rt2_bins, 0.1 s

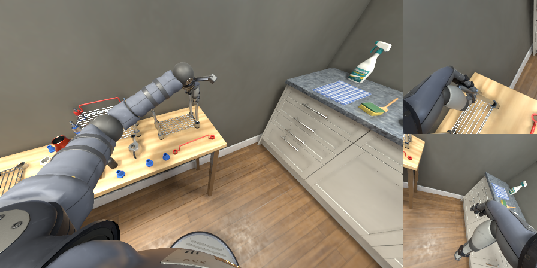R 330 -450 321, 0 0 -100, 99 14 0, 96, tips 15 -12 123, 21 106 124, 4 106 125, -13 107 122, -28 104 102. L 690 184 189, 9 -2 -100, -99 -13 -9, 3, tips 15 -36 124, 24 -55 125, 6 -53 125, -10 -43 56, -22 -42 51. Camera 127 19 575, 66 16 -74, 24 -97 0

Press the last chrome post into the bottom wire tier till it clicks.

0 128 128 128 128 128 128 0 128 128 128 128 128 128 128 128 128 128 128 128 128 128 128 129 128 124 129 129 128 255 128 128 128 128 128 128 128 128 128 128 128 128 128 128 128
